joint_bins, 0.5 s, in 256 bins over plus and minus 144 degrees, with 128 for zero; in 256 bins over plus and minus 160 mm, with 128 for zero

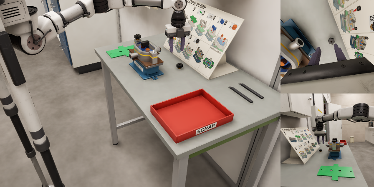R joints -6 101 98 64 76 88 -113, 821 -283 104, 0 0 -100, 83 -56 0, 44. Torso joints 607. Camera -76 -941 633, 56 58 -58, 70 -71 -3

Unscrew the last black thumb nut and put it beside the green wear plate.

120 129 123 138 129 130 178 101 128
